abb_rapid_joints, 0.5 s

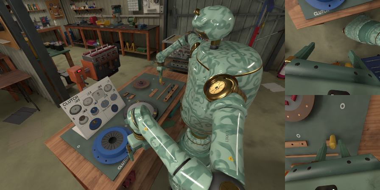R joints 20 96 -49 104 107 -68 45, 303 -538 93, 0 0 -100, -27 -96 0, 38. L joints 48 75 -44 127 124 -121 36, 344 351 207, 0 1 -100, -79 -62 0, 110. Torso joints 417. Base. Camera 266 664 750, 16 -79 -59, -99 -15 -7
T_ROB_R: MoveAbsJ [20.4,96.5,-48.5,103.9,107.1,-67.7,44.9], vmax, fine, tool0;
T_ROB_R: g_MoveTo 38.0;
T_ROB_L: MoveAbsJ [48.2,75.4,-44.0,127.1,123.9,-120.9,36.2], vmax, fine, tool0;
T_ROB_L: g_MoveTo 110.0;
Set_torso [417.4];
Set_base [0.0,0.0,0.0];

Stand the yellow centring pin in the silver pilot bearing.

T_ROB_R: MoveAbsJ [19.9,95.3,-48.9,103.2,105.7,-66.9,44.9], vmax, fine, tool0;
Set_base [0.1,0.0,0.0];
